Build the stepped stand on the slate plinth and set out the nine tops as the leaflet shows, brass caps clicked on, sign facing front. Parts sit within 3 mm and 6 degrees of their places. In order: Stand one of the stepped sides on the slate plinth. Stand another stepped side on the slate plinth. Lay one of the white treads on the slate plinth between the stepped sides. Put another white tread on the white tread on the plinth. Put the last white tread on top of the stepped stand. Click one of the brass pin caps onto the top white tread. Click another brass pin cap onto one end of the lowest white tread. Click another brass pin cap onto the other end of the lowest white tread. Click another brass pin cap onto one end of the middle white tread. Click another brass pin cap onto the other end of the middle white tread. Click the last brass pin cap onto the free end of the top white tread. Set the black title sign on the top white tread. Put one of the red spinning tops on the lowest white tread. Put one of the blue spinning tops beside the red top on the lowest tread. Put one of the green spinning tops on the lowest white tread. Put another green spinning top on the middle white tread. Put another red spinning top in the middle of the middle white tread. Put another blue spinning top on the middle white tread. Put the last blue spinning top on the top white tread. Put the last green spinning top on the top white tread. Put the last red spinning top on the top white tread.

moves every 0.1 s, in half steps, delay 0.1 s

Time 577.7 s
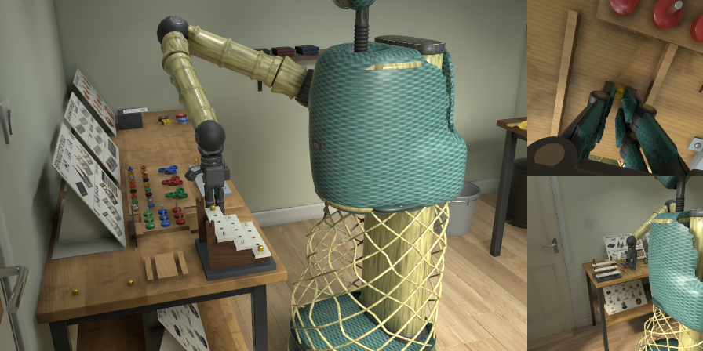C521 R463672621500600500473500596013e427553718

R554460440e511472430
R561466432e515472417
R562468428e515478415
R563466430e519482418
R562468432e522482421
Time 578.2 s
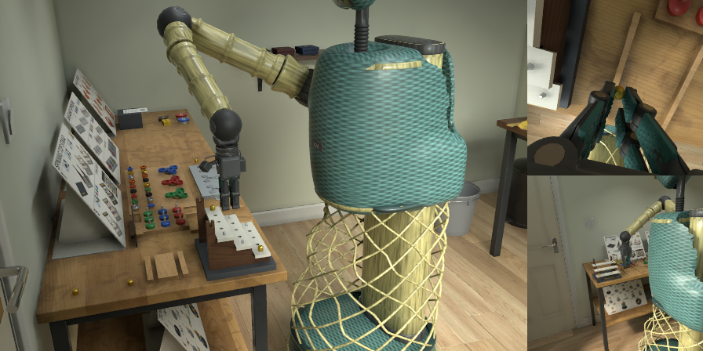C521 R478661605500600500473499596013e431546697

R558472433e523484423
R554480440e522490429
R540504455e515502440
R526528472e505514454
R512534487e500518471
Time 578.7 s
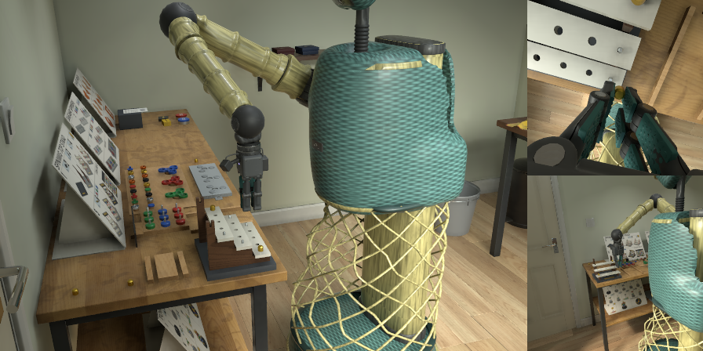C521 R492658590500600501473499596013e436544679

R503528497e498514485
R500514500e500504494
Re499502498
hold
hold
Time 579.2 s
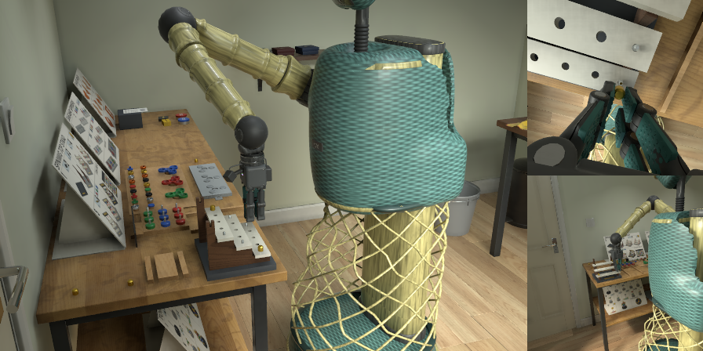C521 R493663588500600500473500596013e436546676

R492504500
R488510499
R490516497
R496520499
R500520500
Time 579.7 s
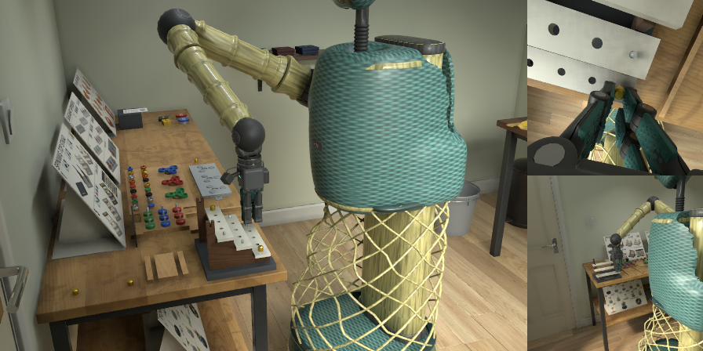C521 R491666588500600500473500596013e435548676

R502520501
R502516501
hold
hold
R500508500e493514502
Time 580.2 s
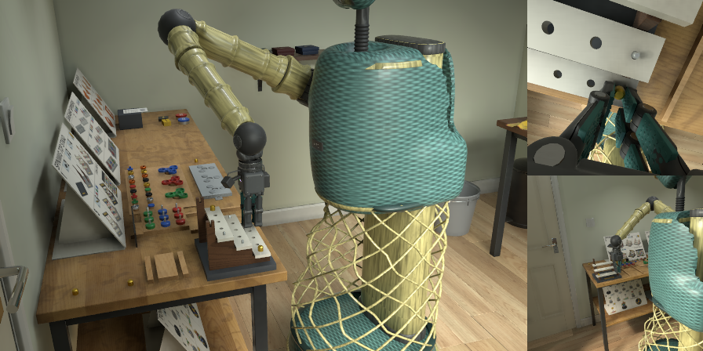C521 R491667588499600500473500596013e436548675

R500504500501500498512e493512504
R500502500
hold
hold
R500500500
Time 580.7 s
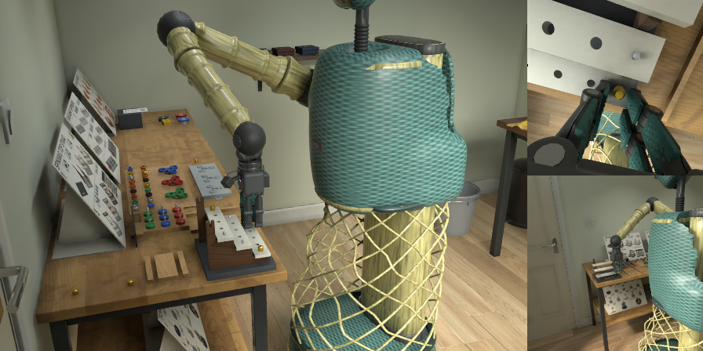C521 R491667588500600500473500596025e435549675

R500488500
R500470500
R500438500e507472527
R499414498500502500500e509464536
R487404488500508500500e513460535
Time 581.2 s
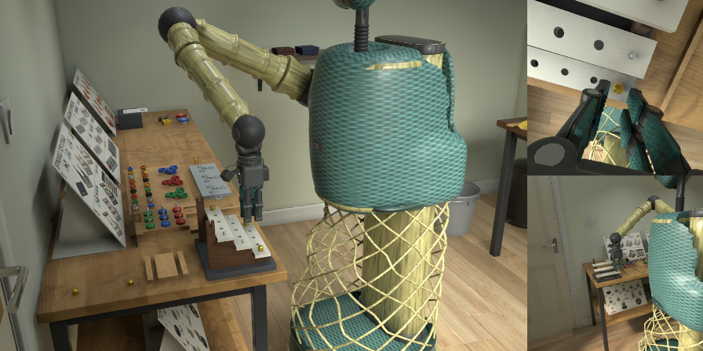C521 R491658588500600500473500596025e436543681

R473408476501514498504e513466527
R453436460502524499500e510480509
R437470449502534501500e507494490
R431500441500538500500e503508476
R429518441500538500500e499516466
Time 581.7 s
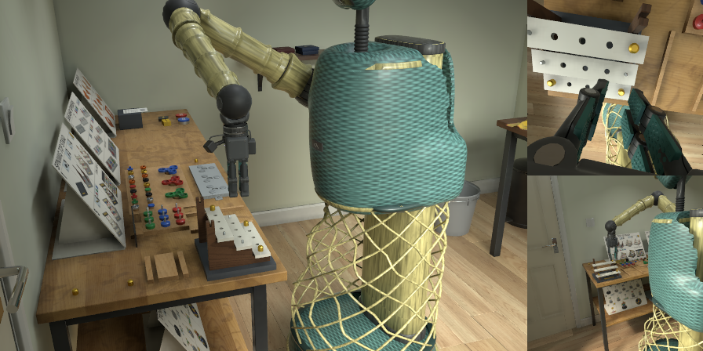C521 R479641578500600500495500600029e439539681

R429528441499538502500e499520460
R427530440499538502500e499522458
R427530440499538502500e502524457
R427530440498538501500e502526457
R427532440498538501500e502530455
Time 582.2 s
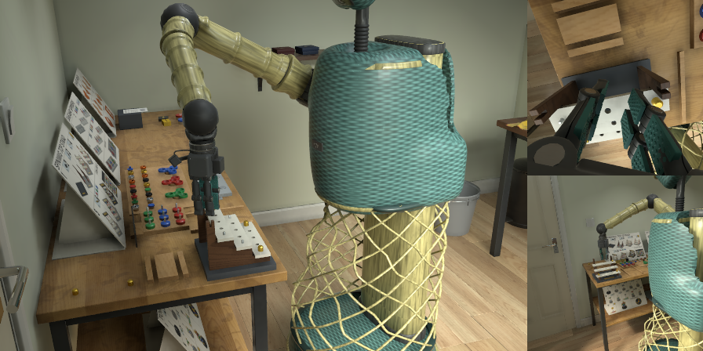C521 R460648562501600501530499595029e438546670

R425530440499540502500e503530451
R427530440499538502500e504534449
R428530438499538502500e506536448
R427532440499540502500e509540446
R427530440497540503500e509542446
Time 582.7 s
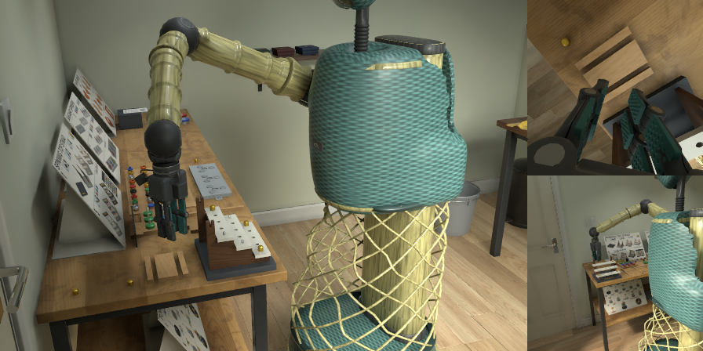C521 R440656546501600501562498578029e440556656

R427532440497538503500e509548444
R431534441499536502500e512554443
R444546453499530502500
R458558465499522504500
R478554481497512503500
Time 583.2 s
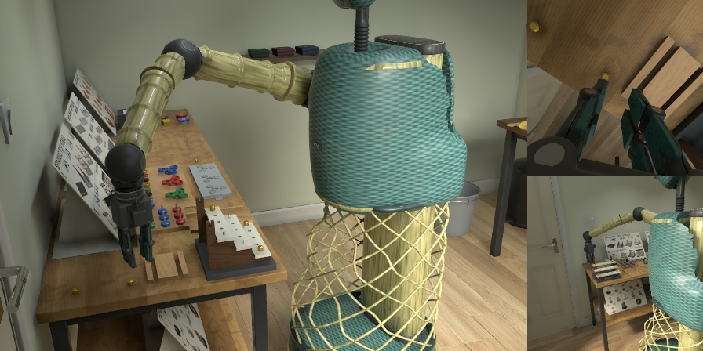C521 R422666531501600501584499554029e442570642

R494540492498504501500
R498522499
R500506500
hold
hold
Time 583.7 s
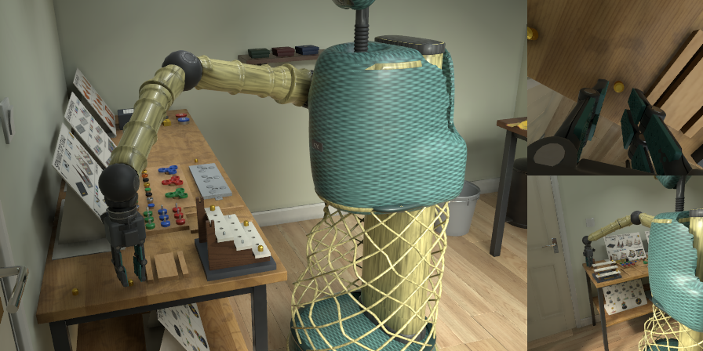C521 R420673530500600500586500552029e442573640

R500512500
R500524500
R500528500
R499526502
R499516502
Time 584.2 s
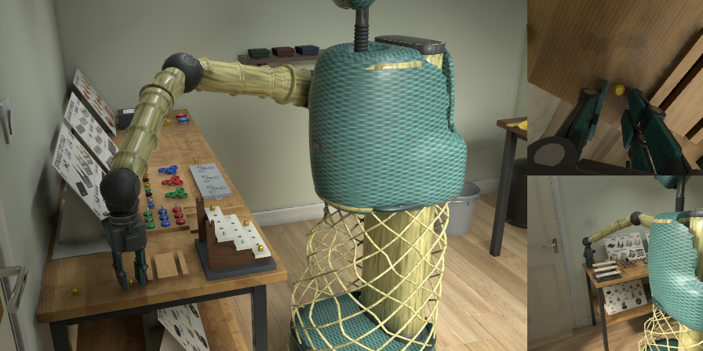C521 R420678529500600500586500552029e442576639

hold
hold
R500500500500500500471
hold
hold
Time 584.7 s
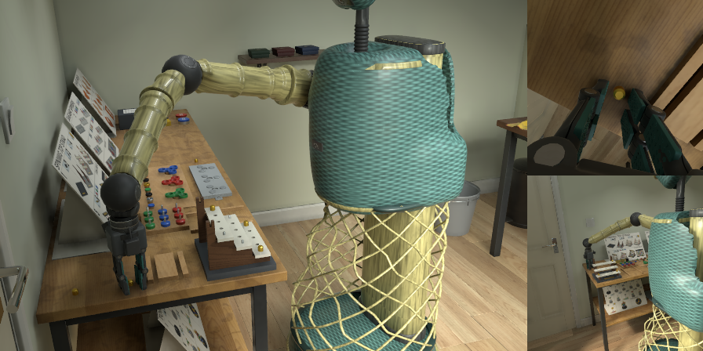C521 R420679530500600500586500552015e442577639

hold
R502492501
R502480501e498492506
R509464496500498500500e502482507
R523450492500490500500e506474502
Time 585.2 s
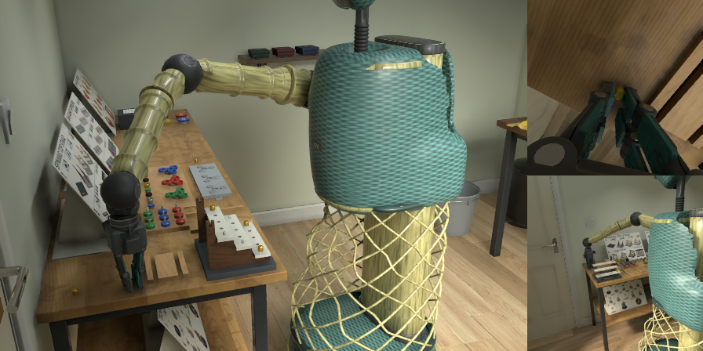C521 R421676530500600500586500552013e442574640

R544448485500480500500e511470497
R564458478500472500500e515474490
R578468474502468501500e519480483
R580470473502466501500
R582470475501464498500
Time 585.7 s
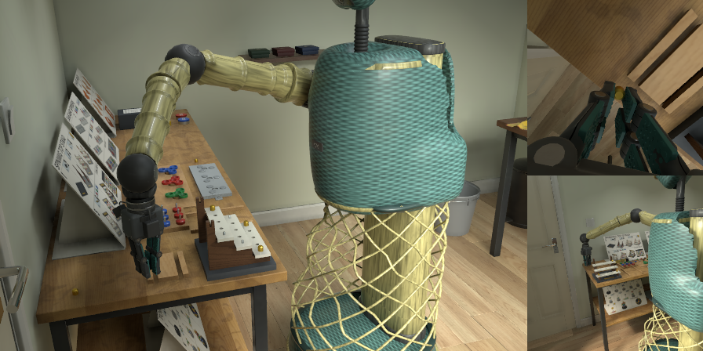C521 R436665524499600500571500570013e447567637

R578472480501464498500
R576472488500464500500
R576470494500464500500e511480499
R573470506501464498500
R569472515501464498500
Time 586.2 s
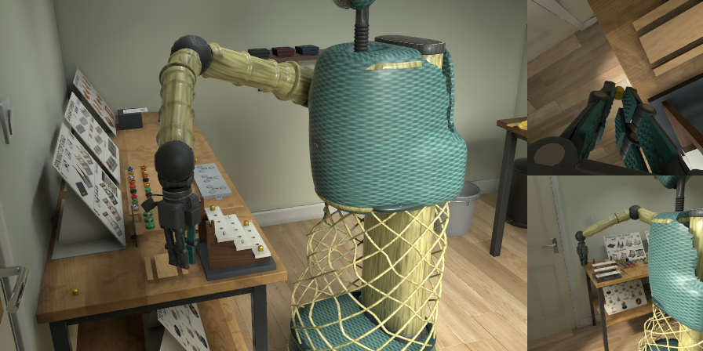C521 R458657521499600500543500590013e451561635

R566470525501464498500
R565470535500464500500e495472526
R560470546500466500500e489474532
R557470555502464499500e487472538
R558472560502464499500e489470539
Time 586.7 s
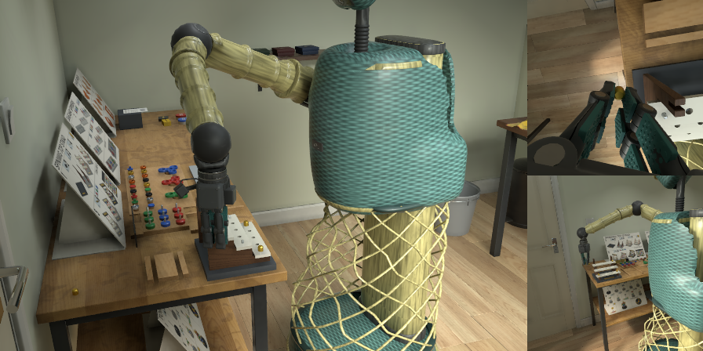C521 R475649530499600500510501599013e449552643

R558472562501466498500e488472542
R551478562501466498500e487478540
R546494558502468499500e487488532
R537520546502476499500e487502517
R525550528502484499500e489518501
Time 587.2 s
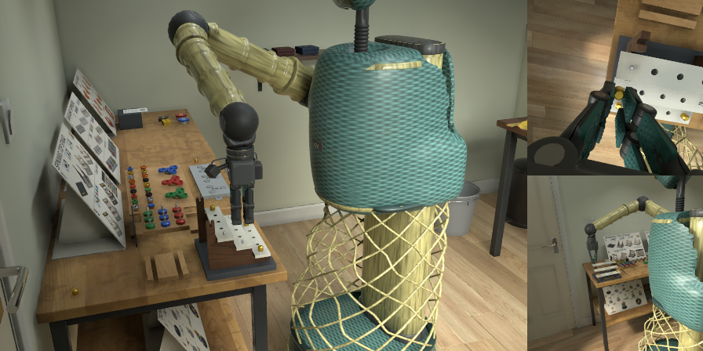C521 R489644547499600500478500598013e446547652

R513558514501492498500e490526491
R505546505e491522493
R501526502500500500500
hold
R500500500
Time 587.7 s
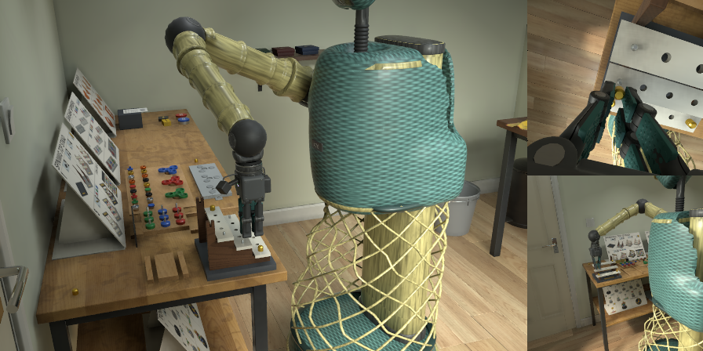C521 R492656550500600500473500596013e445552650

hold
hold
R493506496
R487512494
R490516497
R498518499
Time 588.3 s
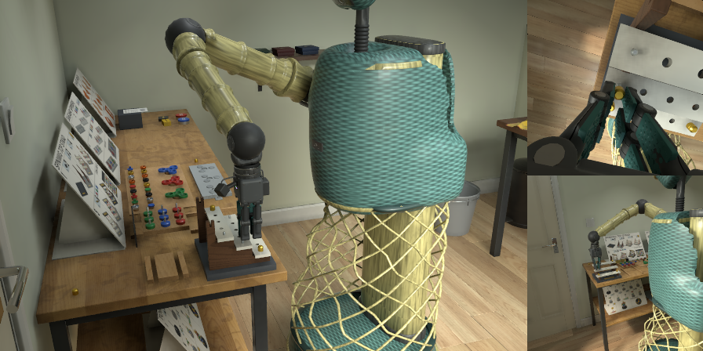C521 R490657549500600500473500596013e445553650

R502520501
R500522500
R499516502
hold
hold
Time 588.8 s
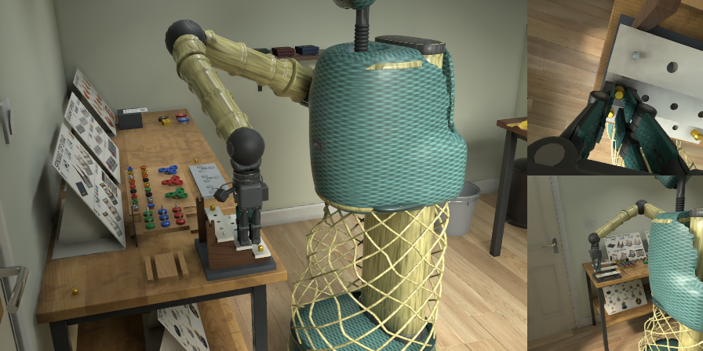C521 R490660549499600500473500596013e445553649

R500508500
R500502500502500499512e496508501
Re496508501
hold
hold
R500500500
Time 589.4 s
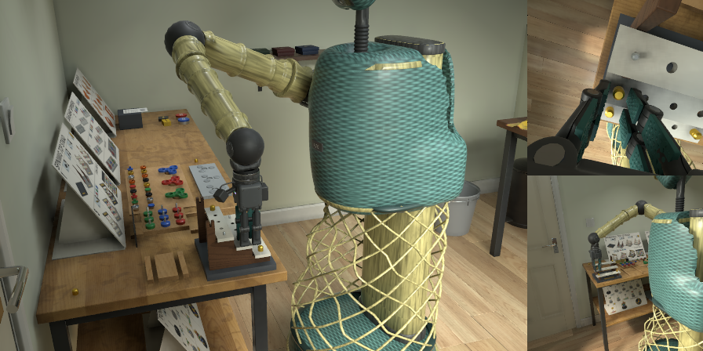C521 R490660549500600501473499596025e445554649

R500488500
R500470500
R500440500e503474518
R496416499e504466524
R481406495e503464528
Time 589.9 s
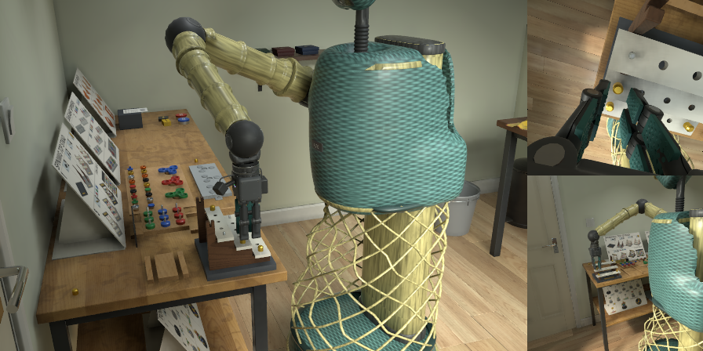C521 R490650549500600501473499596025e445549652

R463410490500500500504e501472527
R438440485e494492521
R414474480e486514513
R401506476e480530505
R399526476e478540498
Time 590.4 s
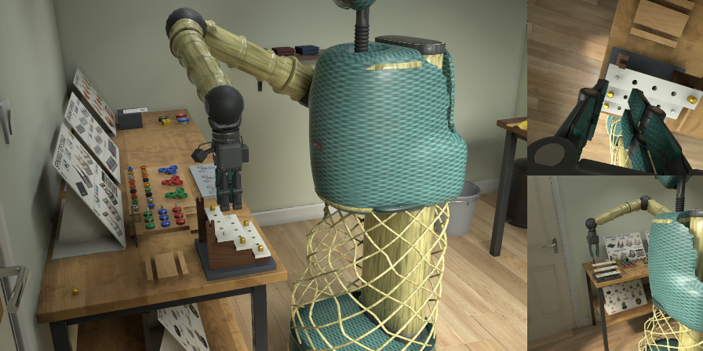C521 R474634545500600501473500596029e443548657

R399536476e481542495
R398540478e484542491
R399538476e484544489
R399538476e485548486
R401540476e490548483
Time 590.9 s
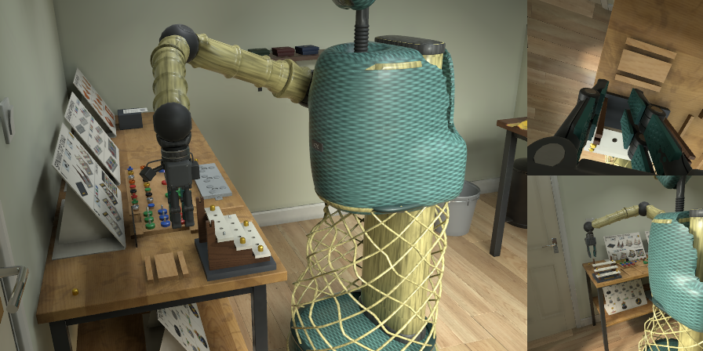C521 R446644538501600501473499596029e438561655

R401538476e493548479
R399536476e496548478
R399538476e498554470
R399540476e503556466
R401540475e509558461
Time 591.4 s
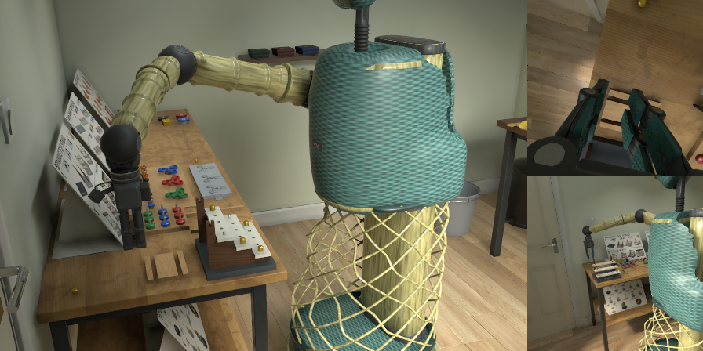C521 R418654532501600501473500596029e437576647

R401538476e515558454
R403540477e521566446
R422552480
R446562485
R471554492
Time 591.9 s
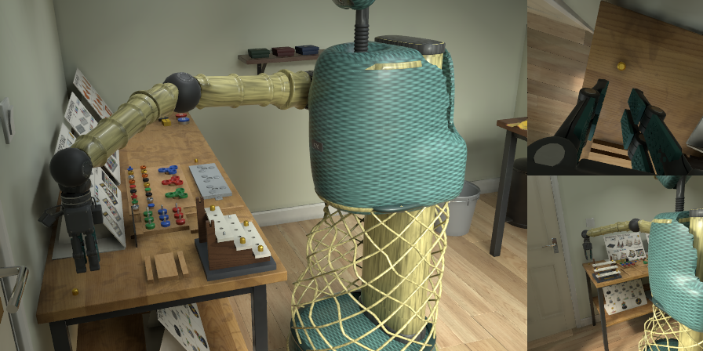C521 R394666526502600501473500596029e443594633

R491538495
R499518498
hold
hold
R500500500
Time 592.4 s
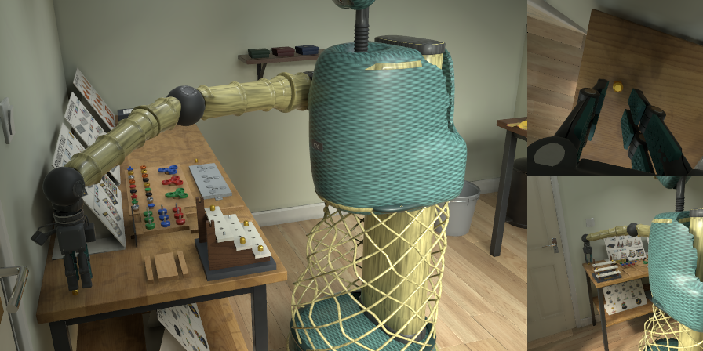C521 R391673525501600500473500596029e444597632

R500502500
R500512500
R500524500
R500528500
R502526499
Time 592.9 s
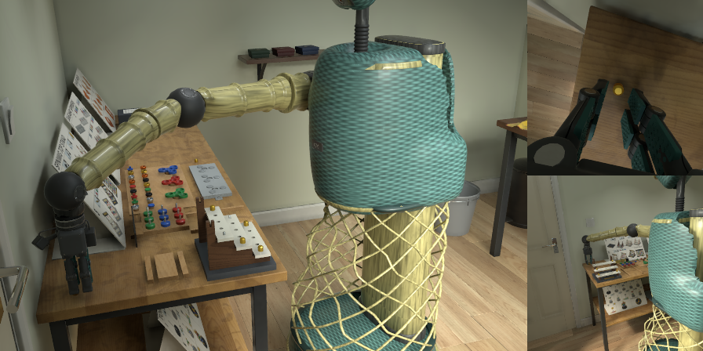C521 R391678525501600500473500596029e444600631

R502514499
hold
R500500500500500500471
R500500500
hold
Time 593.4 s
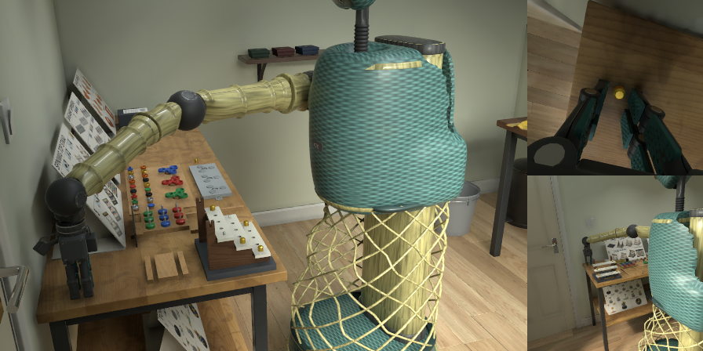C521 R391679525501600500473500596013e444601631

hold
R500498500
R500486500
R504470501
R521454508e482466528
R541446516
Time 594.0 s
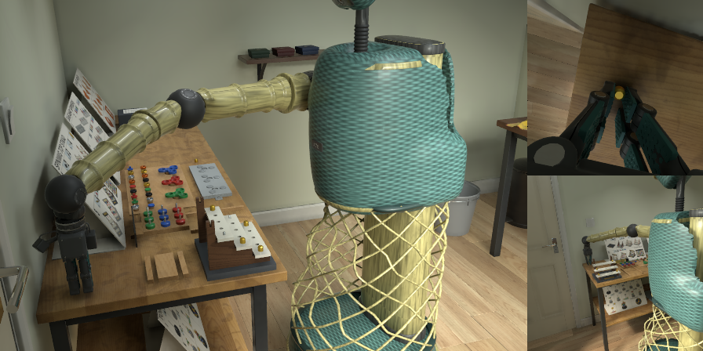C521 R392675525500600500473500596013e442596634

R565454526
R586464532
R598470536e475438561
R599470538e480444557
R597470539e486448550
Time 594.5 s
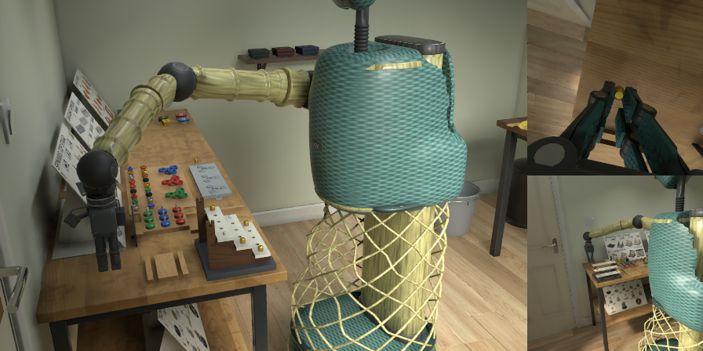C521 R413664533499600500473500596013e435578650

R596470541e492448545
R595472545e493450546
R594472551e496450545
R589470554e498450543
R586470557e500450546
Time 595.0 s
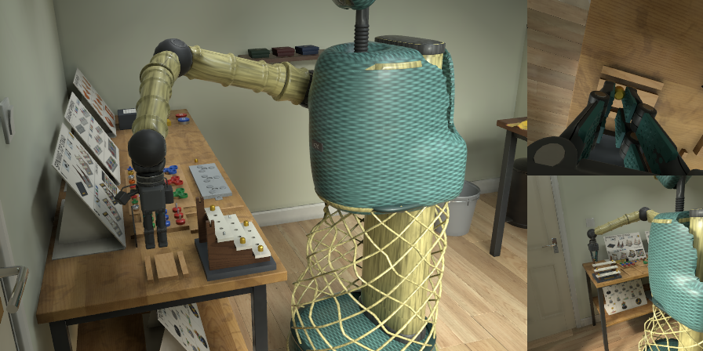C521 R439656546499600500473500596013e433563663

R584470563e500454546
R581472566e499458548
R578470570e501458550
R575470573e503458551
R575472575e504460551
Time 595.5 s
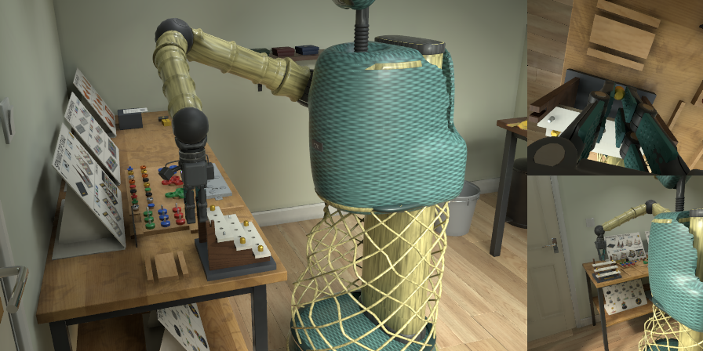C521 R461648564499600500473500596013e434550676

R573474574e505462549
R567486573e505470543
R561502565e504478532
R545532548e496500515
R527556528e491518495
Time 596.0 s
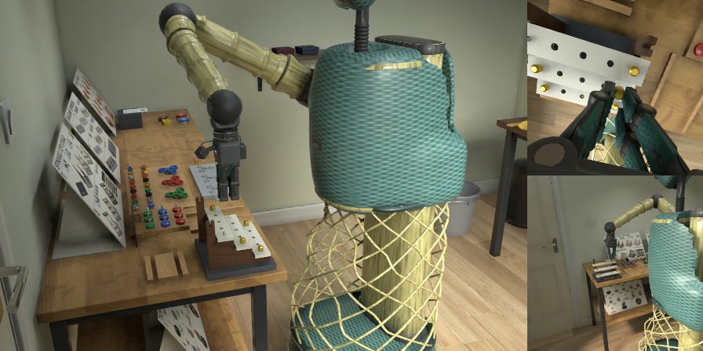C521 R479645583499600500473500596013e435543686

R513556514
R505540504
R502518501
hold
R500500500
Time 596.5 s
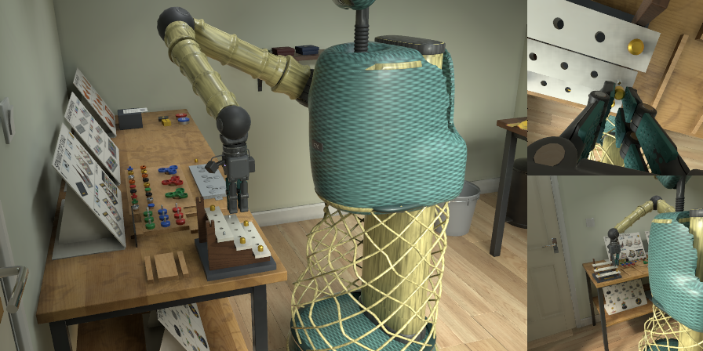C521 R482656586500600501473499596013e434547683

hold
R500500500
R495506496
R489512495
R490516497
R496518499
